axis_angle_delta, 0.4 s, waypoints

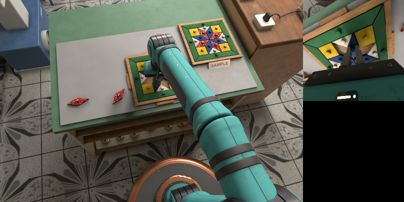R 570 32 43, 0 0 -100, 16 99 0, 12. Base. Camera 147 191 815, 39 -14 -91, -22 -97 5

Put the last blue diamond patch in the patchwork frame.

position: 0.0 0.0 -0.3; rotation: 0.03 -0.99 0.16 0.1; gripper: 2.4
base: 0.0 0.0 0.0
